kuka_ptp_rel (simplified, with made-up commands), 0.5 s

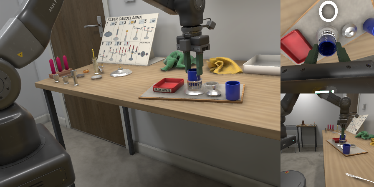R joints -2 51 65 0 64 2, 670 -38 90, 0 0 -100, 0 -100 0, 43. Torso joints 430. Camera 43 -662 335, 50 80 -33, 81 -57 -12

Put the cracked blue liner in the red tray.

PTP_REL {A1 -4.32, A2 -3.62, A3 0.66, A4 0.00, A5 2.97, A6 4.32}
GRIP(38.0)
